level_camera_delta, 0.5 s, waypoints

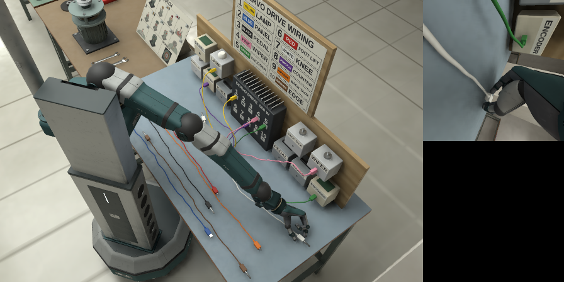R 335 1345 552, 25 61 -75, 93 5 35, 14, tips 15 26 125, 15 68 125, 6 44 74. Base. Camera 2158, 0 80 59, 100 0 0

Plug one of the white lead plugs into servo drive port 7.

R500500500500500500489t500508500i501492500m500500500 B500500500
